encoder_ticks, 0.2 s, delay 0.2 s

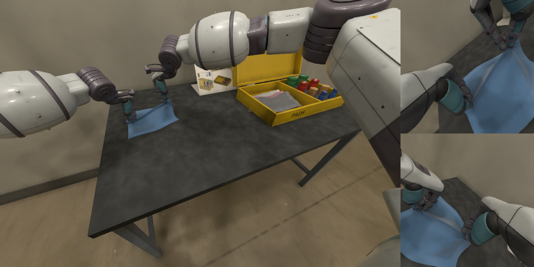R joints -35 145 66 90 78 -50 49, 907 -96 99, 0 0 -100, 97 24 0, 0, tips 20 48 152, 31 60 154, 5 62 153. L joints 125 36 -93 91 60 -61 53, 904 74 33, 2 -1 -100, -98 19 -2, 0, tips 21 -42 153, 29 -60 154, 5 -56 153. Torso joints 277. Base. Head -22 42. Camera 256 -31 433, 69 -28 -67, -37 -93 0
1651,3703,2803,3069,2934,1479,2611,0,20,48,152,31,60,154,5,62,153,3476,2452,994,3082,2728,1355,2648,0,21,-42,153,29,-60,154,5,-56,153,277,0,0,2048,1798,2527

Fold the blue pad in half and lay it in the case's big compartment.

1655,3701,2801,3070,2935,1473,2612,0,26,80,138,28,39,143,6,53,148,3489,2451,1006,3079,2750,1335,2633,0,26,-76,139,29,-40,144,7,-49,148,277,0,0,2048,1799,2527
